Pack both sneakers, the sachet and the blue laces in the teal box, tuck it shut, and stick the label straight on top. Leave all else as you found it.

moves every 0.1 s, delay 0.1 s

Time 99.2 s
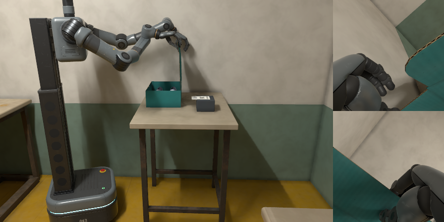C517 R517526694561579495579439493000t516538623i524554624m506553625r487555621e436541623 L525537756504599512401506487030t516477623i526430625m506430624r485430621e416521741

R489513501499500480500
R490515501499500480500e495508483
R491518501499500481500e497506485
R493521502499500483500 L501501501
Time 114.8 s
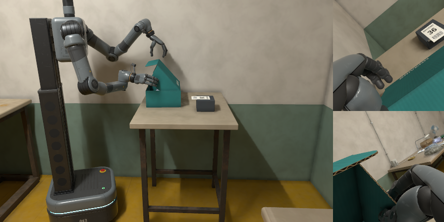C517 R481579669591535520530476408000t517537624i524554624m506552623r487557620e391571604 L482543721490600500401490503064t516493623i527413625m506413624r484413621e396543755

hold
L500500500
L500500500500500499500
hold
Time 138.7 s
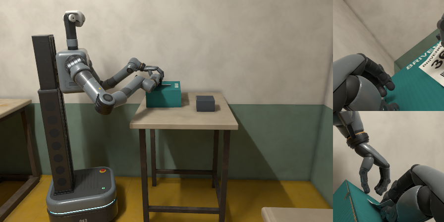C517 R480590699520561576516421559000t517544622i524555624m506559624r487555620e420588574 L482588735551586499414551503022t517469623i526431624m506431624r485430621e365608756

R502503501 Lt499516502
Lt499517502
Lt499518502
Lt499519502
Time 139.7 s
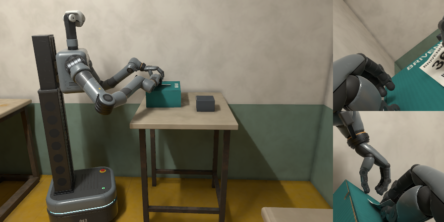C517 R480590699520561576516421559000t517544622i524555624m506559624r487555620e420588574 L482588735551586499414551503024t517471623i526431624m506431624r485430621e365608756

R502500501i500501500r500502500
R502499502t500497500i500502500m500502500r500503500 Lt499525502
R501498502500499500500t500497500i500502500m500503500r500504500
R501497502t500491500i501506500m500506500r499506500 Lt500526501
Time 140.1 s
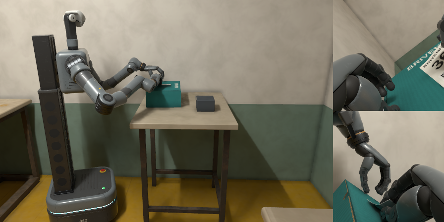C517 R480590700520561576516421559000t517542622i524557625m506560624r487557620e420588574 L482588735551586499414551503025t517472623i526431624m506431624r485430621e365608756

R502497503t500482501i501511500m500511500r499510500
R502497503t500480501i501510500m500508500r499510501 Lt500527501
R501498503t500481501m500504500
R501500502t500483501m500499500 Lt499527501
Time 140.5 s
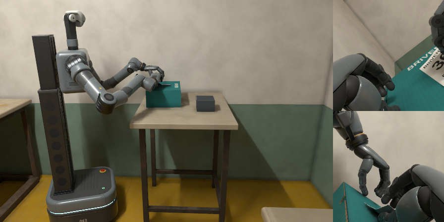C517 R480588701520561577515421559022t517530622i525567625m506570624r486568621e421587575 L483588735551586499414551503026t517473623i526431624m506431624r485430621e365608756

R501501500t500484501i500501500m500499500r500501500
R500501498t499486501 Lt499528500
R499501494t499487502
R498502490
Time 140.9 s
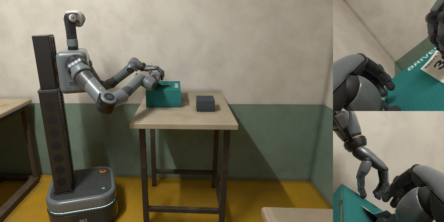C517 R480586701520561577515421559028t518524622i525569625m506569624r485569621e422587575 L483588735551586499414551502026t517473623i526431624m506431624r485430621e365608756

R497502486t499490502
R496503485499500501500
R497503490
Rt498492501
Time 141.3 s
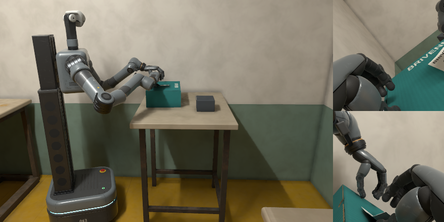C517 R478586695520561576515421559030t517522623i525569625m506569624r485569621e418585570 L483588735551586499414551502027t517474623i526431624m506431624r485430621e365608756

Rt498492501
Rt498493501 Lt498528501
R501503500
R500503496500501500500t499494501
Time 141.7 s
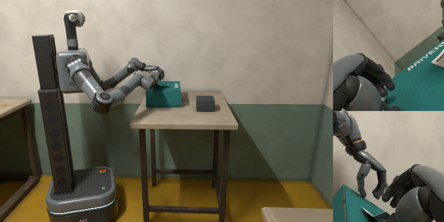C517 R478586694520561576515421560030t517522624i525569625m506569624r485569621e418585570 L483588735551586499414551503027t517474623i526431624m506431624r485430621e365608756

R499502493
R499502494t499494501
hold
Rt499495501
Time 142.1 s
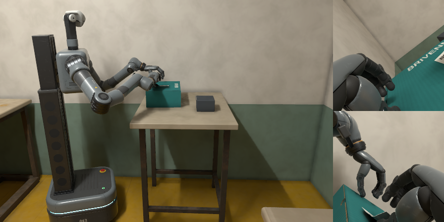C517 R478586692521561576516421559030t516522624i525569625m506569624r485569621e416585568 L483588735551586499414551503027t517474623i526431624m506431624r485430621e365608756

R501502501t500496500
R501502500
R500501496
R499500493t500497500 Lt499528500
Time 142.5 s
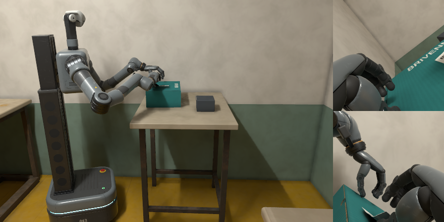C517 R478586692520561576516421559030t516522624i525569625m506569624r485569621e416585568 L483588735551586499414551503027t517474623i526431624m506431624r485430621e365608756

R499500495
Rt500499500
hold
Rt500501500
hold
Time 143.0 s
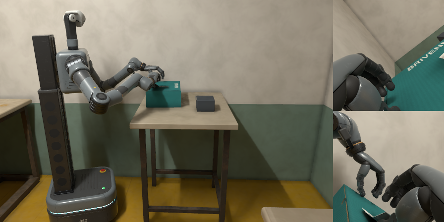C517 R477586690520561576516421559031t516521624i525569625m506569624r485569621e415584566 L483588735551586499414551503027t517474623i526431624m506431624r485430621e365608756

Rt500501500 Lt500527501
R501501501t500502500
R502501501
R502501501t500502500
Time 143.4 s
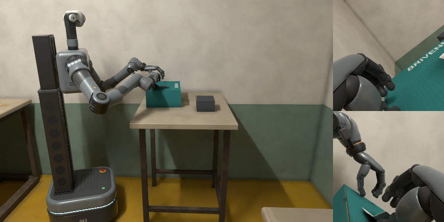C517 R477586690520561576516421559029t517523624i525569625m506569624r485569621e415585566 L483588735551586499414551503027t517474623i526431624m506431624r485430621e365608756

hold
Rt500501500 Lt500526501
Rt500501500
R500500499
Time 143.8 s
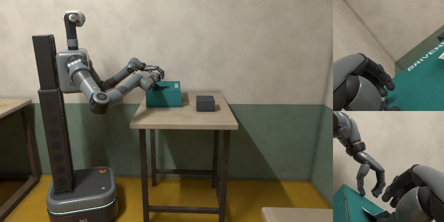C517 R477586690520561576516421559028t517524624i525569625m506569624r485569621e415585566 L483588735551586499414551503027t517474623i526431624m506431624r485430621e365608756

R499499495
R499499494
hold
R500501500
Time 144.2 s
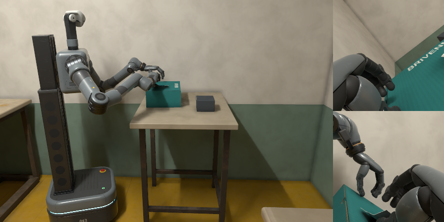C517 R477585688520561576516421559027t517525624i525569625m506569624r485569621e414584565 L483588735551586499414551503027t517474623i526431624m506431624r485430621e365608756

hold
hold
Lt499525501
R501498502 L501506499500501502500
R502493505 L502496497500502502500
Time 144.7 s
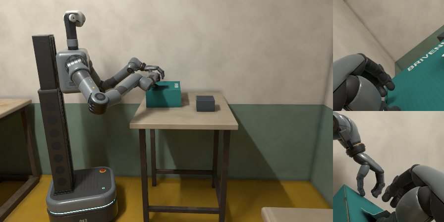C517 R477585688520561576516421559027t517525624i525569625m506569624r485569621e414585565 L483588735551586499414551503027t517474623i526431624m506431624r485430621e365608756

R503492510500501500500t500500499e512489502 L509491490500505502500
R504496515500502500500e512495507 L518494480500509503500
R503499519500503500500 L525498472500513503500t501507499
R504500520500503500500t500499500 L528501468500514503500t502498500
